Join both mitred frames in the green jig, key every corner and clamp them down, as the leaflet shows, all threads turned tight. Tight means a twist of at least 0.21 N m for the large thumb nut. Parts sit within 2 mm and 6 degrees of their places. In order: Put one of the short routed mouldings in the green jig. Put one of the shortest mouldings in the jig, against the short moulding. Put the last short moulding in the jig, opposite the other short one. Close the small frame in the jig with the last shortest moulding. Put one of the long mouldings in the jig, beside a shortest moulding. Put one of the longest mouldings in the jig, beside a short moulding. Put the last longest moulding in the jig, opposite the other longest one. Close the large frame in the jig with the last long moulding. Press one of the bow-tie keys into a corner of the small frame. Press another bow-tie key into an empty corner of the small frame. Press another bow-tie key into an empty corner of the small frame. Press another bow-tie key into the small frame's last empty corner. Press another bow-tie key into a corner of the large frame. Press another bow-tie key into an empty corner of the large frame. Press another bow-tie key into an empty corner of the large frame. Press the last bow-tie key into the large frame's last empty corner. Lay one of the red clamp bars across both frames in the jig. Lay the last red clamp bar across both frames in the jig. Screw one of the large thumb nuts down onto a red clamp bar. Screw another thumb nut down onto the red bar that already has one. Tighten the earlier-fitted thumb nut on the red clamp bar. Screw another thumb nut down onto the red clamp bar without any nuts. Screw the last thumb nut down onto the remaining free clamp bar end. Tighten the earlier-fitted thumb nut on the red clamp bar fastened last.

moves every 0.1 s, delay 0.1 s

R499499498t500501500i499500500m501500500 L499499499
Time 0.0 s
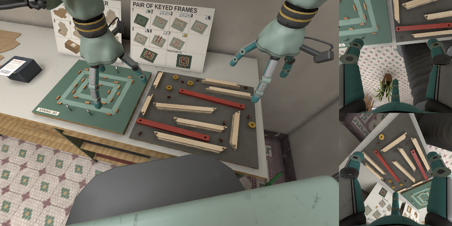C556 R562574331500600500401500483142t500418647i571541647m429541647e607486285 L461577329500600500599500517142t500582647i571459647m429459647e398520298 E490555

R499498498t500509500i492496500m508496500
Rt500512500i490494500m510494500e502504504
R500497499t500511500i491494500m509494500
Rt500508499i491495499m509495499
Rt500506500i491495500m509495500 L500499498
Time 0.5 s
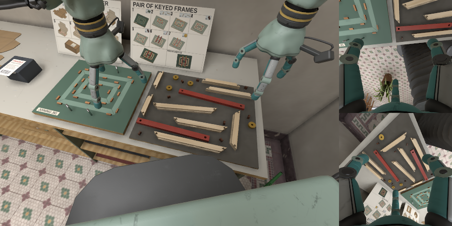C556 R562574331500600500401500483122t500431647i560535647m440535647e608487285 L461577329500600500599500517142t500582647i571459647m429459647e398520298 E490555

Rt500505500i491495500m509495500
Rt500506500i490494500m510494500
Rt500507500i490494500m510494500
Rt500508500i490494500m510494500
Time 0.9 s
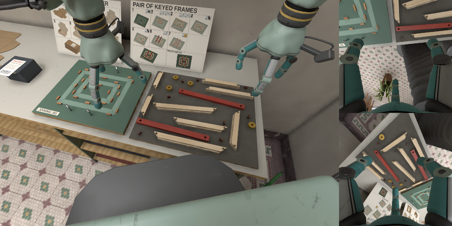C556 R562574331500600500401500483100t500438647i548528647m452528647e608487285 L461577329500600500599500517142t500582647i571459647m429459647e398520298 E490555

Rt500508500i490494500m510494500
R498498497t500508500i490494500m510494500
R498497497t500508500i490494500m510494500
Rt500508500i489494500m511494500
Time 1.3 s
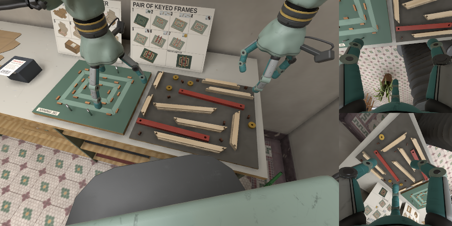C556 R562574331500600500401500483075t500448647i537521647m463521647e608487285 L461577329500600500599500517142t500582647i571459647m429459647e398520298 E490555

Rt500511500i495497500m505497500
Rt500512500i495497500m505497500
Rt500512500
Rt500503499i494496498m506496498
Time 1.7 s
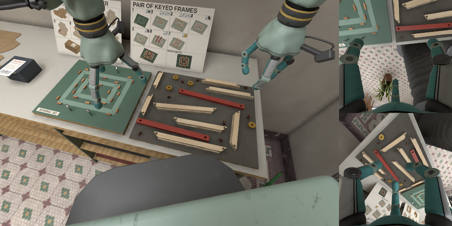C556 R562573331500600500401500483054t500462647i529517647m471517647e608487285 L461577329500600500599500517142t500582647i571459647m429459647e398520298 E490555

Rt500512496i481489493m519489493
Rt500504499i496498499m504498499
Rt500513497i488493495m512493495 B503505500
Rt500498502i510506503m490506503 B508514500
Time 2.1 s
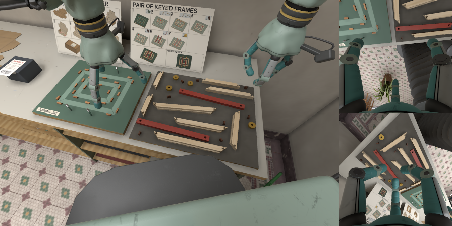C556 R561573331500600500401500483031t500471645i518510644m482510644e607487285 L461577329500600500599500517142t500582647i571459647m429459647e397520298 E490555

B514524499
B519533499
B524542500
B529549500
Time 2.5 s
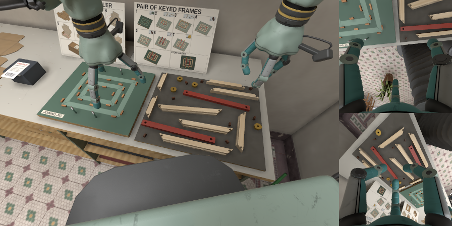C556 R560573331499600500401499483044t500469646i526515646m474515646e602486287 L459577330500600500599500517142t500582647i571459647m429459647e392521299 E490555

B532554499
B534557499
B534559499
B535559499
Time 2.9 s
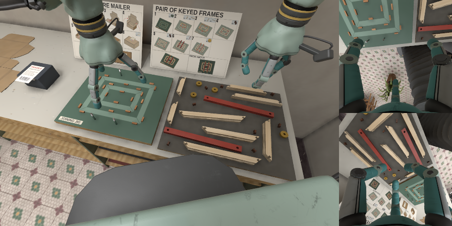C556 R561573331500600500401500483046t500469646i527515646m473515646e604487286 L461578329500600500599500517142t500582647i571459647m429459647e395520299 E490555

B534557499
B531554499
B528549499
B524542499
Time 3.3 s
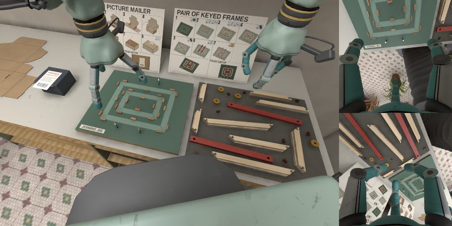C556 R562573331500600500401500483046t500469646i527515646m473515646e606487285 L461578329500600500599500517142t500582647i571459647m429459647e396520298 E490555

B520533500
B514524500
B508514500
hold
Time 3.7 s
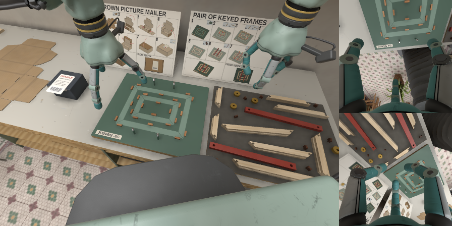C556 R562573330500600500401500483046t500469646i527515646m473515646e610487283 L462578328500600500599500517142t500582647i571459647m429459647e400520297 E490555

hold
hold
R500499499
hold
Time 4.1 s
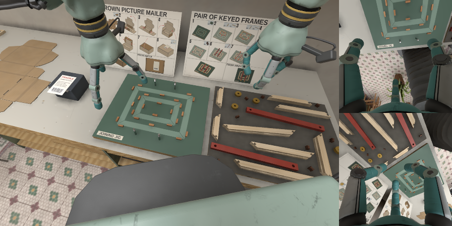C556 R561573331499600500401500483046t500469646i527515646m473515646e607487285 L461577329500600500599500517142t500582647i571459647m429459647e397520298 E490555

hold
hold
hold
hold
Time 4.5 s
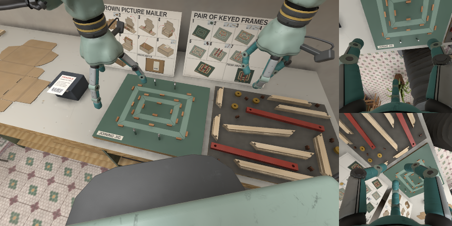C556 R562573331500600500401500483046t500469646i527515646m473515646e608487284 L461578329500600500599500517142t500582647i571459647m429459647e398520298 E490555

hold
hold
hold
R507495496500492500500
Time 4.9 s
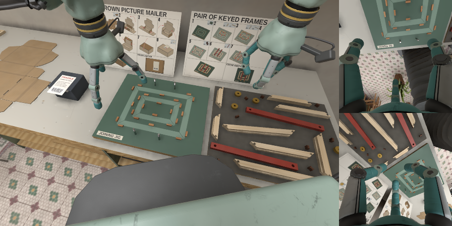C556 R562573331500600500401500483046t500469646i527515646m473515646e608487285 L461577329500600500599500517142t500582647i571459647m429459647e398520298 E490555

R517490492500484500500
R529484487500473500500
R538480484500466500500
R543479483501461500500
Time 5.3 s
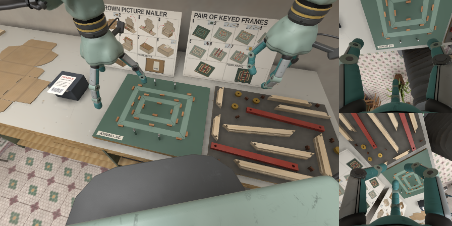C556 R568570328499600500407499464046t500469646i527515646m473515646e615488276 L461578329500600500599500517142t500582647i571459647m429459647e398520297 E490555

R545481483500459500500
R544485483500459499500
R544489483500459499500
R544493483500459499500
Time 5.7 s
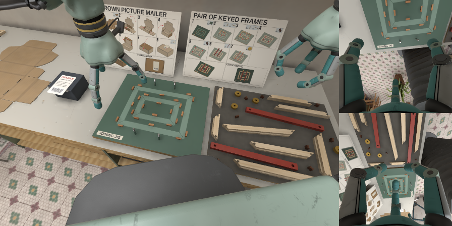C556 R583564323499600500434499425046t500469646i527515646m473515646e624493264 L461577329500600500599500517142t500582647i571459647m429459647e398520298 E490555

R545498482500458499500
R545504481500458499500
R545509481500458499500
R545517482500459499500
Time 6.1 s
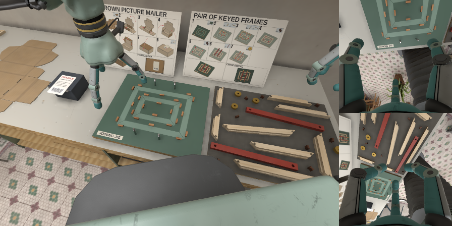C556 R599565318499600500477500403046t500469646i527515646m473515646e630499252 L461577329500600500599500517142t500582647i571459647m429459647e398520298 E490555

R545524483500459498500
R544534483500459499500
R543542483500460499500
R540549483500462499500
